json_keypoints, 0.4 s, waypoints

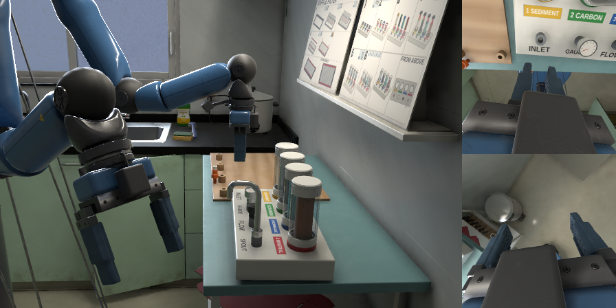R 377 -485 201, 34 -32 -88, -68 -73 0, 94. L 549 85 168, 1 -1 -100, -14 -99 1, 25. Base. Camera 455 -972 486, 6 96 -28, 100 -6 2
{"right": {"points": [335.5, -446.9, 306.7, 415.5, -443.7, 200.7, 338.0, -527.3, 201.0]}, "left": {"points": [548.0, 86.3, 288.0, 545.9, 63.0, 168.2, 552.2, 107.0, 167.8]}, "base": [0.0, 0.0, 0.000]}

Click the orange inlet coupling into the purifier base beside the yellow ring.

{"right": {"points": [335.7, -447.1, 306.6, 415.7, -443.9, 200.5, 338.2, -527.5, 200.9]}, "left": {"points": [504.1, 241.8, 269.6, 501.4, 220.0, 149.5, 507.3, 264.1, 149.6]}, "base": [-0.1, 0.0, 0.000]}
